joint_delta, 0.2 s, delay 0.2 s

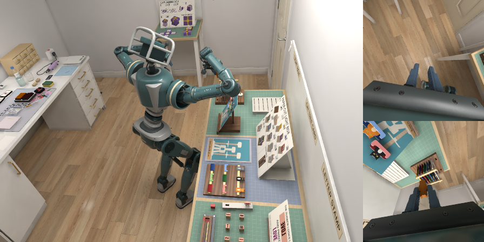R joints 133 65 -95 133 -78 91 50, 364 -229 325, 46 2 -89, -28 95 -12, 21. L joints 118 78 -103 133 85 -83 55, 394 297 215, 39 1 -92, 0 -100 0, 24. Torso joints 358. Base. Camera -803 -1275 1283, 47 60 -65, 71 -69 -13

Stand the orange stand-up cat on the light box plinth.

R434359439486383484748479 B500500500
